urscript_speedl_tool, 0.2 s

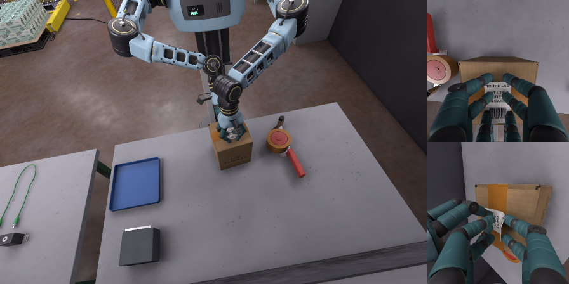R -15 610 459, 18 77 -61, -23 64 73, 12, tips 19 -12 130, 19 16 133, -19 14 131, -19 -13 131. L 1 620 406, 2 100 -10, -96 0 -26, 15, tips 19 15 131, 19 -16 131, -19 -15 131, -19 15 131. Base. Camera 817, -10 85 52, 99 11 0

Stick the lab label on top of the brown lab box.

speedl(in_tool([-0.002, -0.005, -0.007, 0.00, 0.00, 0.00]), a=5) # right
rq_move(134) # right
set_thumb([0.000, -0.034, 0.000]) # right
set_index([0.000, 0.058, -0.013]) # right
set_middle([0.000, 0.030, 0.000]) # right
set_ring([0.000, -0.030, 0.000]) # right
speedl(in_tool([0.000, 0.000, 0.000, 0.00, 0.00, 0.00]), a=5) # left
rq_move(221) # left
set_thumb([0.000, 0.000, 0.000]) # left
set_index([0.000, 0.000, 0.000]) # left
set_middle([0.000, 0.000, 0.000]) # left
set_ring([0.000, 0.000, 0.000]) # left
set_base([0.000, 0.000, 0.00])
